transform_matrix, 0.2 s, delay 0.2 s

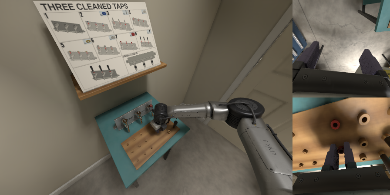R 508 -199 839, 0 0 -100, 31 -95 0, 16. L 356 353 1175, 0 0 -100, 0 -100 0, 94. Base. Head -19 44. Camera 238 -27 1420, 68 -23 -69, -32 -95 0
right matrix: 0.951 0.309 0.002 0.508 0.309 -0.951 0.001 -0.199 0.003 0.000 -1.000 0.839; gripper: 0.016
left matrix: 1.000 0.001 0.000 0.356 0.001 -1.000 0.000 0.353 0.000 0.000 -1.000 1.175; gripper: 0.094
base: 0.000 0.000 0.000
head: -0.329 0.767

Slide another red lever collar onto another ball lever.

right matrix: 0.951 0.309 0.029 0.548 0.309 -0.951 0.004 -0.155 0.028 0.005 -1.000 0.905; gripper: 0.000
